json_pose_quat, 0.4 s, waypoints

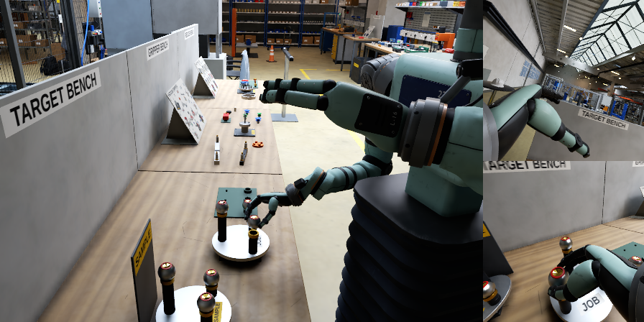R 380 -196 131, 70 39 -60, 49 -87 -1, 32, tips 12 16 105, 20 60 105, 5 61 105. L 482 241 568, 19 -96 -23, -92 -10 -38, 81, tips 13 10 103, 18 -89 104, 3 -89 105. Base. Camera 677 619 672, -28 -88 -39, -96 29 2
{"right": {"position": [0.380, -0.196, 0.131], "rotation": [0.116, -0.866, -0.224, -0.432], "gripper": 0.032, "thumb": [0.012, 0.016, 0.105], "index": [0.020, 0.060, 0.105], "middle": [0.005, 0.061, 0.105]}, "left": {"position": [0.482, 0.241, 0.568], "rotation": [0.292, 0.496, -0.605, 0.549], "gripper": 0.081, "thumb": [0.013, 0.010, 0.103], "index": [0.018, -0.089, 0.104], "middle": [0.003, -0.089, 0.105]}, "base": [0.000, 0.000, 0.000]}

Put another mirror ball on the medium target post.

{"right": {"position": [0.381, -0.196, 0.114], "rotation": [0.115, -0.872, -0.224, -0.419], "gripper": 0.017, "thumb": [0.014, 0.031, 0.102], "index": [0.019, 0.053, 0.104], "middle": [0.005, 0.054, 0.104]}, "left": {"position": [0.482, 0.241, 0.569]}}
